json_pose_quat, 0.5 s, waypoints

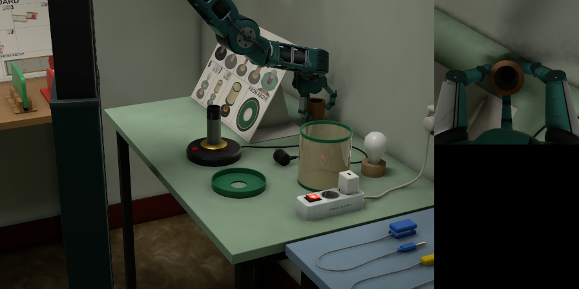R 557 289 851, 29 36 -88, 29 -91 -28, 58, tips 0 -36 152, 33 19 152, -33 19 152. Base. Camera -38 -1660 1605, 14 91 -40, 99 -15 0
{"arm": {"position": [0.557, 0.289, 0.851], "rotation": [0.167, -0.963, -0.122, -0.174], "gripper": 0.058, "thumb": [0.000, -0.036, 0.152], "index": [0.033, 0.019, 0.152], "middle": [-0.033, 0.019, 0.152]}, "base": [0.000, 0.000, 0.000]}

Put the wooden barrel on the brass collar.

{"arm": {"position": [0.558, 0.283, 0.857], "gripper": 0.037, "thumb": [0.000, -0.023, 0.149], "index": [0.016, 0.009, 0.147], "middle": [-0.016, 0.009, 0.147]}}
